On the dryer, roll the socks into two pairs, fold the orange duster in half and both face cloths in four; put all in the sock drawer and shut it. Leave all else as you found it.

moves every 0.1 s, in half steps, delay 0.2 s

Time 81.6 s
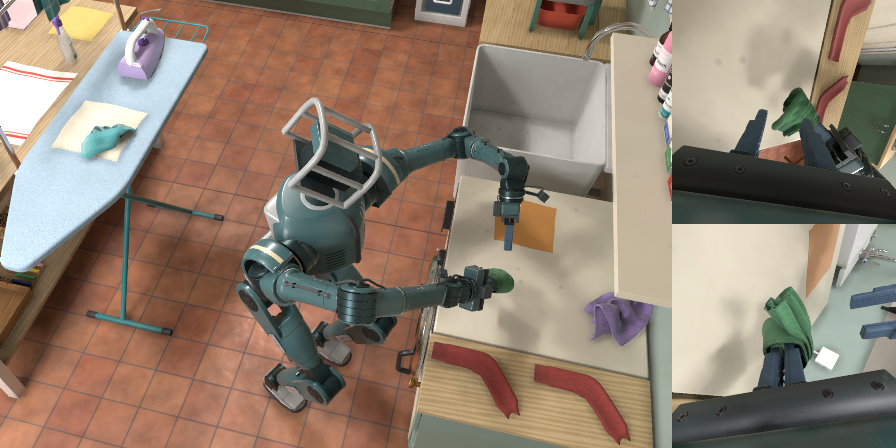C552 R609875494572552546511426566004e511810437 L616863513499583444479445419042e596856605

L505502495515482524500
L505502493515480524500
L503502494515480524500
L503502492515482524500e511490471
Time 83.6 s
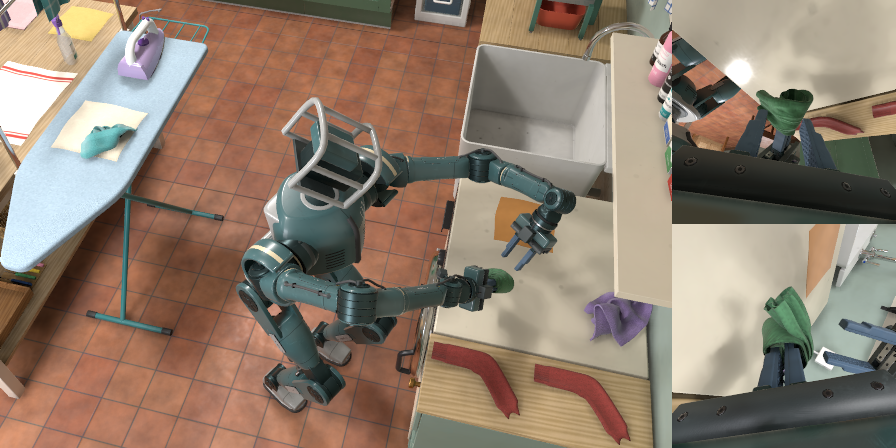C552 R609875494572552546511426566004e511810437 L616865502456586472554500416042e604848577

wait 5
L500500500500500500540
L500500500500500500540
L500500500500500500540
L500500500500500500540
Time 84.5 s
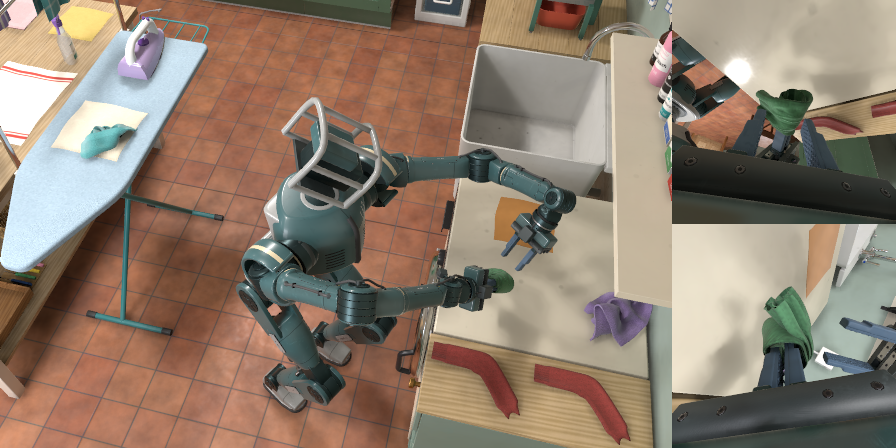C552 R609875494572552546511426566004e511810437 L616865502456586472554500416054e604848577

L500500500500500500540
L500500500500500500538
hold
hold
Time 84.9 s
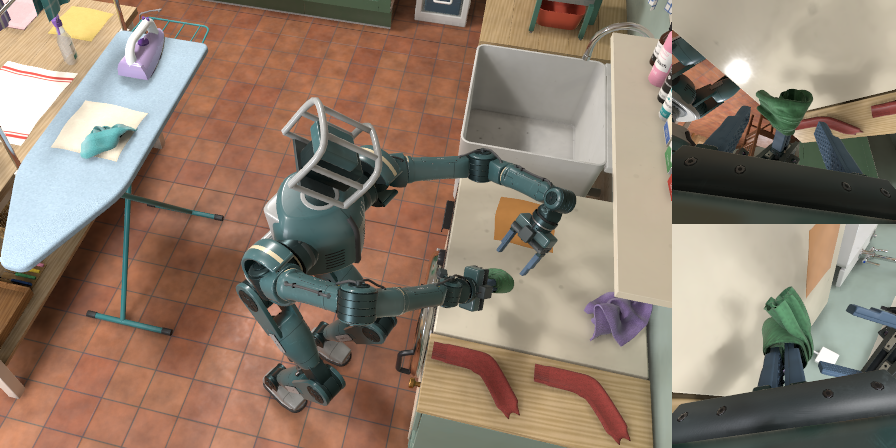C552 R609875494572552546511426566004e511810437 L616865502456586472554500416090e604848577

hold
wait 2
L500502500
L498502500
L496504500
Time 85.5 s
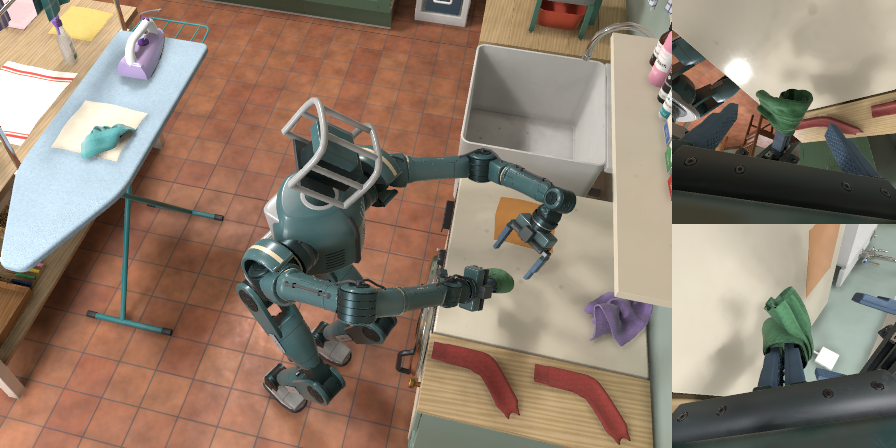C552 R609875494572552546511426566004e511810437 L616865502456586472554500416110e604848577

L496506498
L496508498
L494508499
L494510499
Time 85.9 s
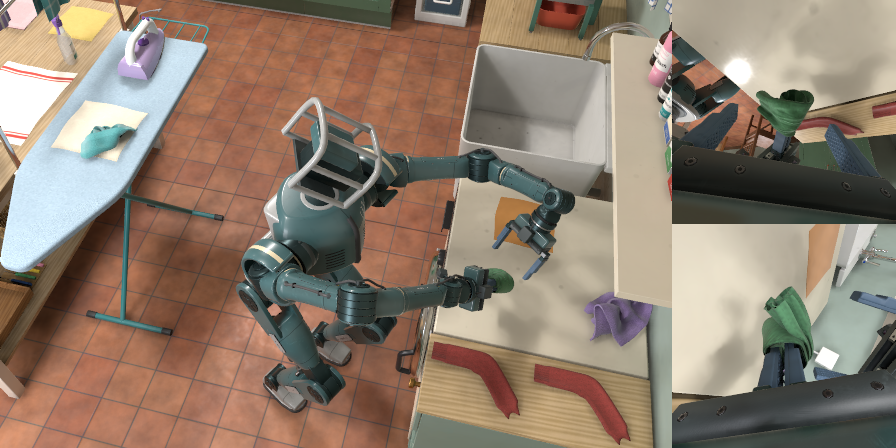C552 R609875494572552546511426566004e511810437 L615866502456586472554500416110e604849578

L494510499
L492512499
L492512499
L492516497
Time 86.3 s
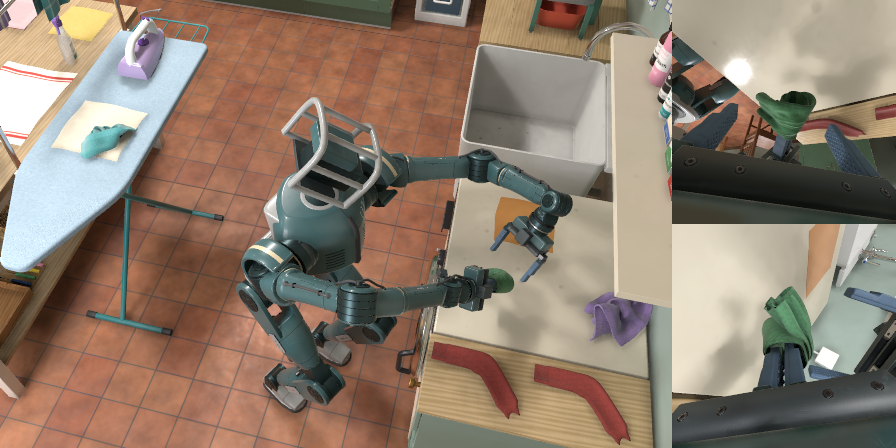C552 R609875494572552546511426566004e511810437 L614868502456586472554500416110e604850579

L489522495
L485530492
L483536490
L480540488
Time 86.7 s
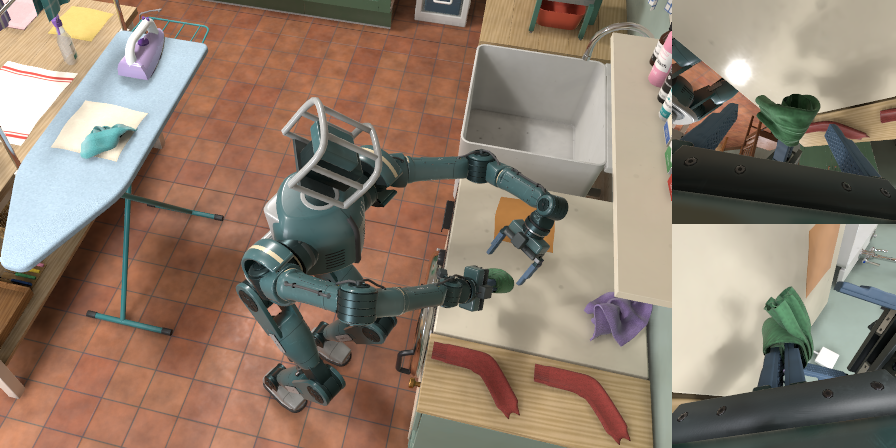C552 R609875494572552546511426566004e511810437 L612872501456586472553500416110e604852580

L480538486
L484532488500500498500
L489522491
L496510496
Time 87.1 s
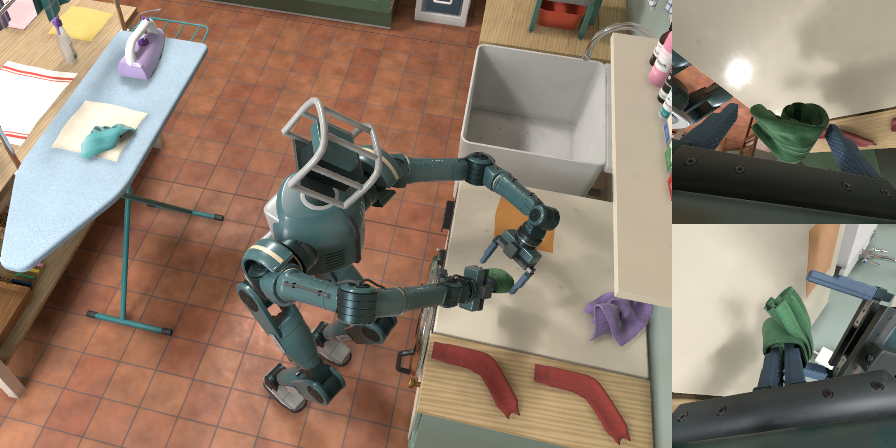C552 R609875494572552546511426566004e511810437 L607880498456586472553500415110e603856581

hold
hold
L500500500500500502497
L502500498
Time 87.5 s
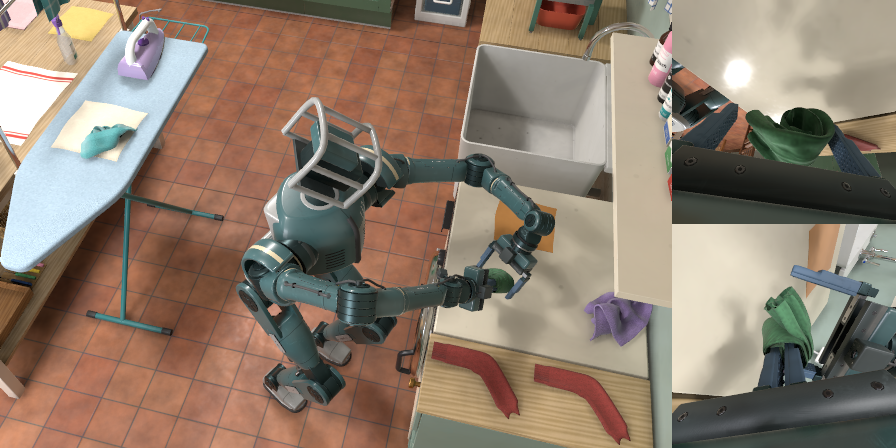C552 R609875494572552546511426566004e511810437 L606882497457586472553499415110e603857581

L503500494500500500497
L503500492
L503500492502500500497
L505500491
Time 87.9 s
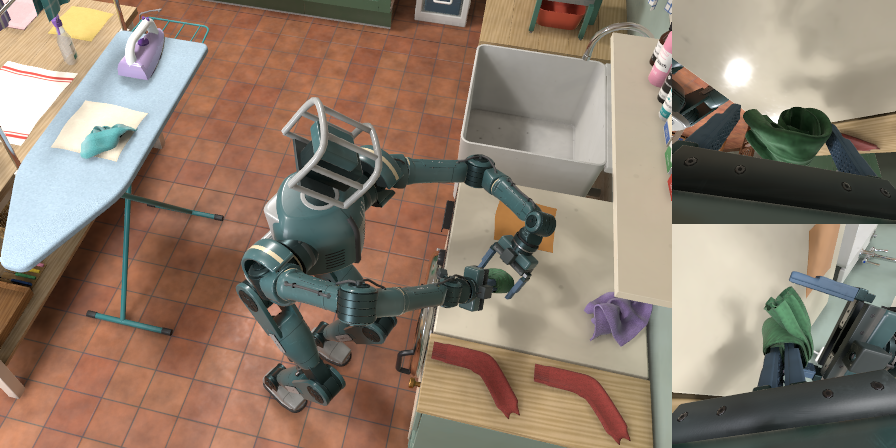C552 R609875494572552546511426566004e511810437 L607882496457586472553500415104e604857579

L505500491500500500497
L503500492
L503498494500500500497
L504500496
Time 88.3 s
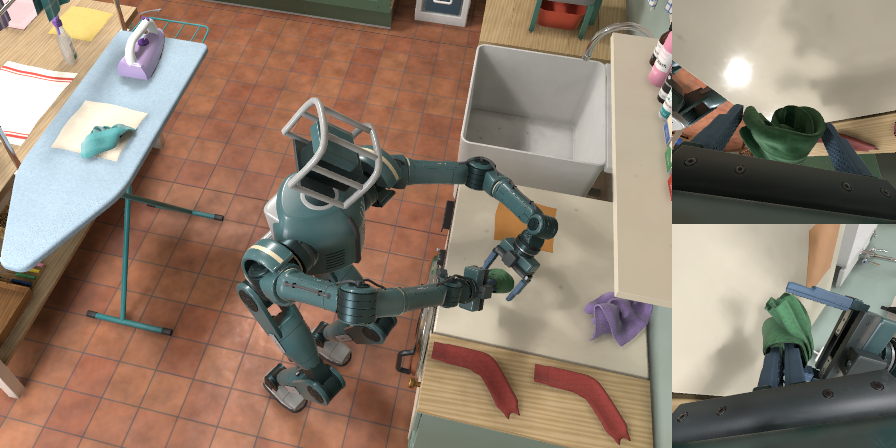C552 R609875494572552546511426566004e511810437 L608882495457586473553500415098e604857577

L502500498500500500497
hold
L500500500500500500497
hold
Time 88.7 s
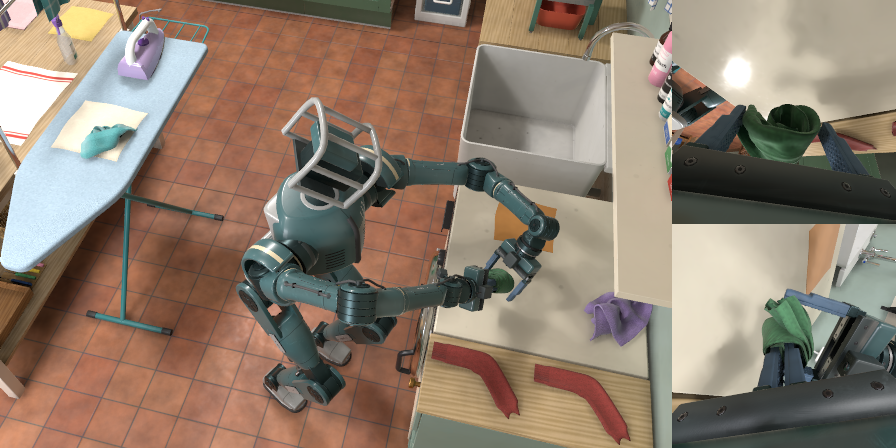C552 R609875494572552546511426566004e511810437 L608882494456586473554500416092e604856576

L500500500500500500497
hold
L500500500500500500497
hold
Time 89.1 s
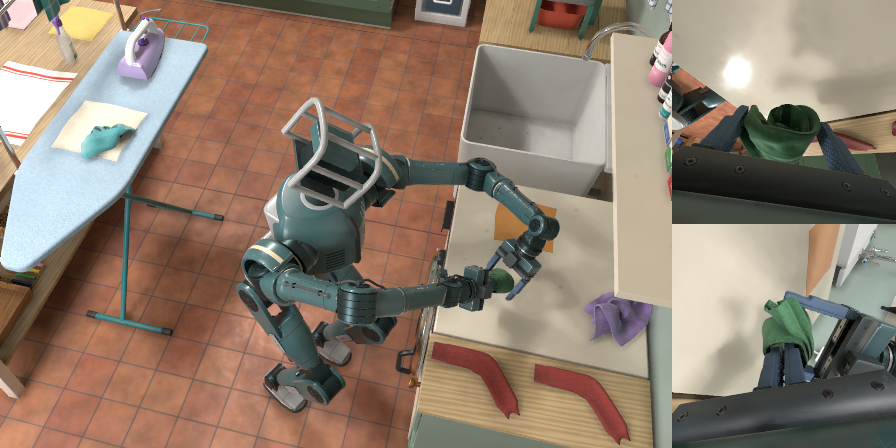C552 R609875494572552546511426566004e511810437 L608882494456586473554500416086e604856576

L500500500500500500497
hold
L500500500500500500497
hold
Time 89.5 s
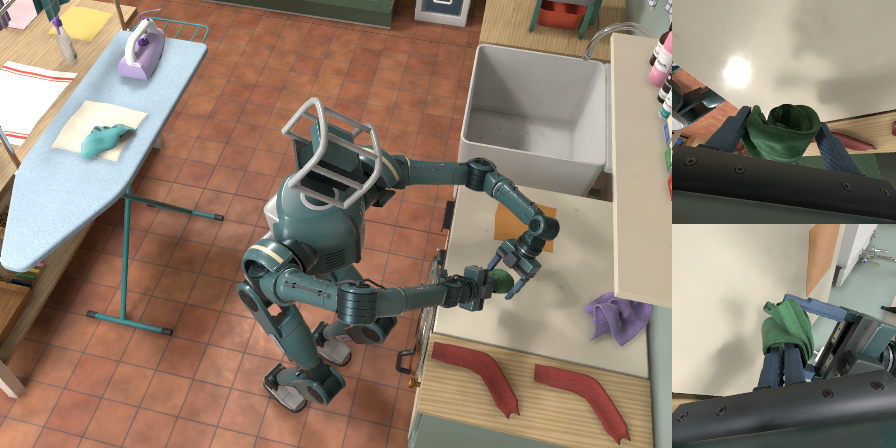C552 R609875494572552546511426566004e511810437 L608882494456586473554500416080e604856576

L500500500500500500497
hold
L500500500500500500497
hold
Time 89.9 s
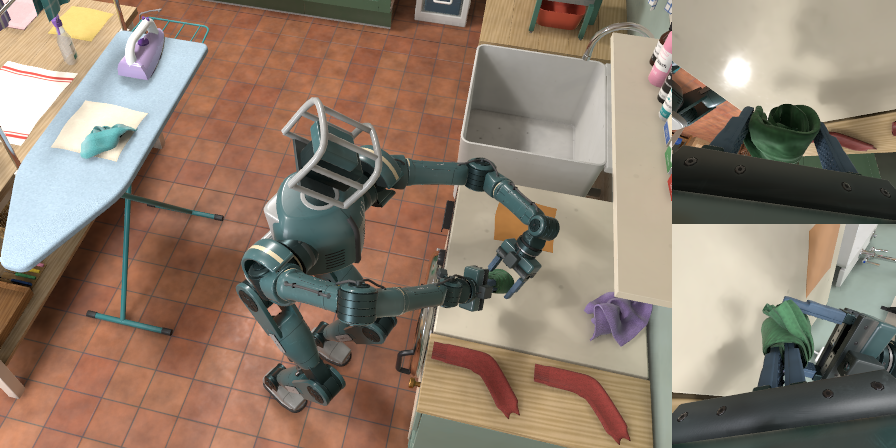C552 R609875494572552546511426566004e511810437 L608882494456586473554500416074e604856576

L500500500500500500497
hold
L500500500500500500497
hold
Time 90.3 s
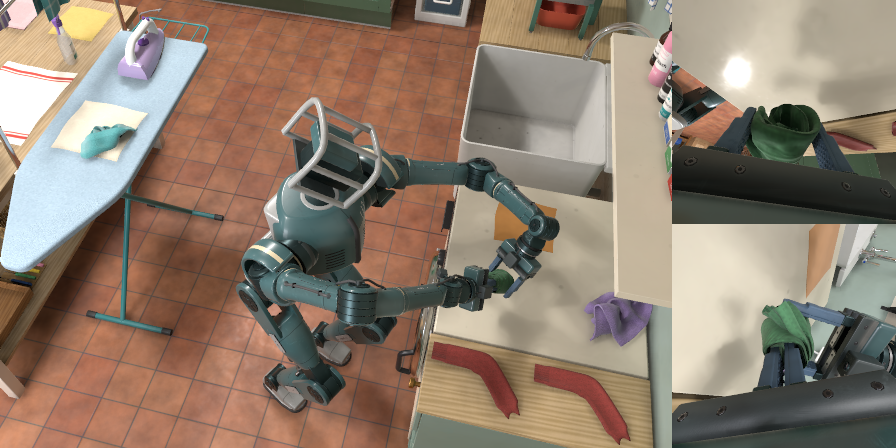C552 R609875494572552546511426566004e511810437 L608882494456586473554500416068e604856576

L500500500500500500497
hold
L500500500500500500497
hold
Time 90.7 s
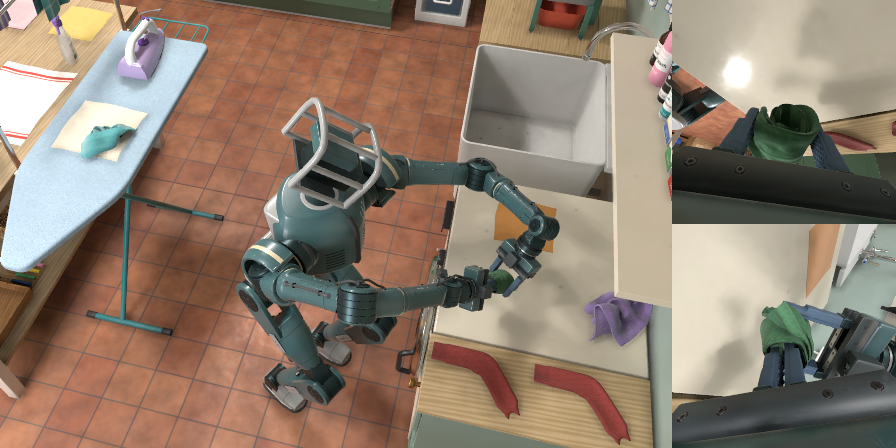C552 R609875494572552546511426566004e511810437 L608882494456586473554500416062e604856576

L500500500500500500497
hold
L500500500500500500497
hold
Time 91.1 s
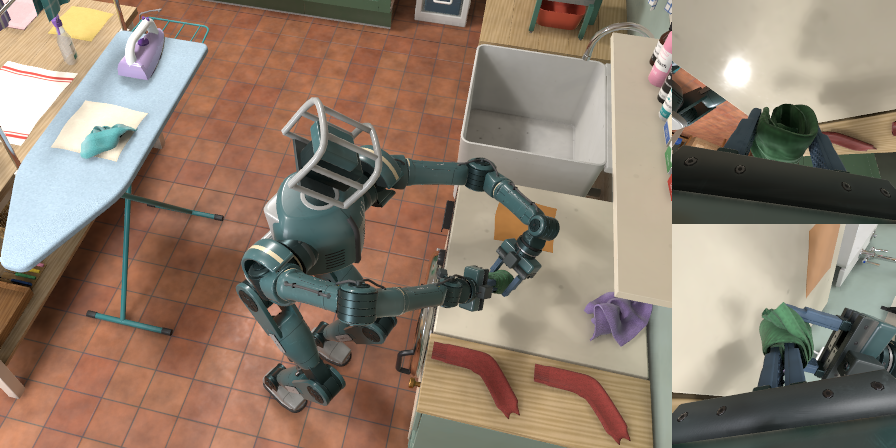C552 R609875494572552546511426566004e511810437 L608882494456586473553500416056e604856576

L500500500500500500497
hold
L500500500500500500497
hold
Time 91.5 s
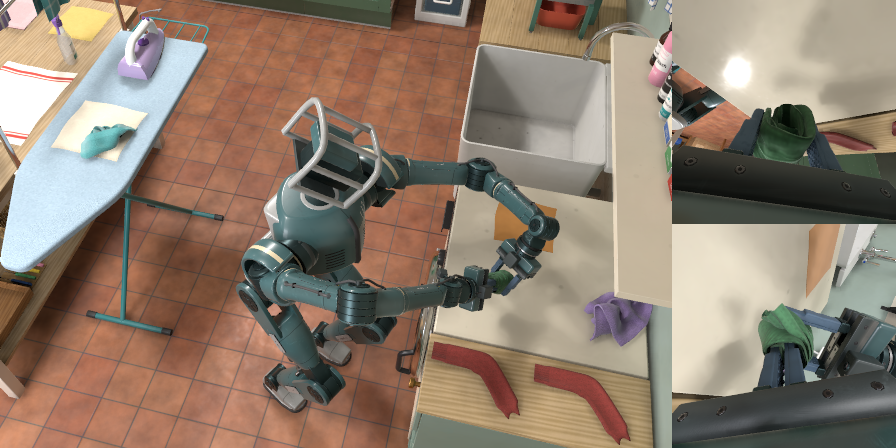C552 R609875494572552546511426566004e511810437 L608882494456586473553500416050e604856576

L500500500500500500497
hold
L500500500500500500497
hold
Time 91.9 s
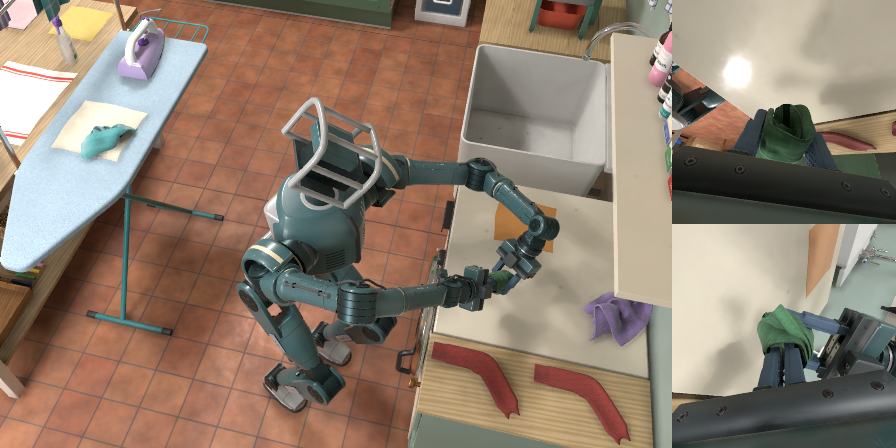C552 R609875494572552546511426566004e511810437 L608882494456586473553500416044e604856576

L500500500500500500497
hold
L500500500500500500497
hold
